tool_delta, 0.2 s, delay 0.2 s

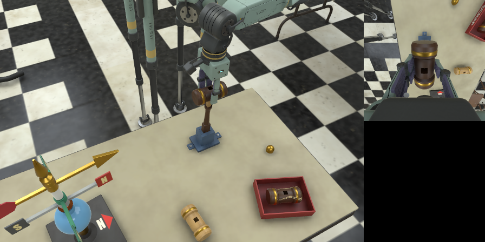R 88 662 639, 0 100 0, 44 0 -90, 43. Base. Camera 1657, 1 78 62, 100 -1 0

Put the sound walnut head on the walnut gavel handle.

R500500523500500500491 B500500500
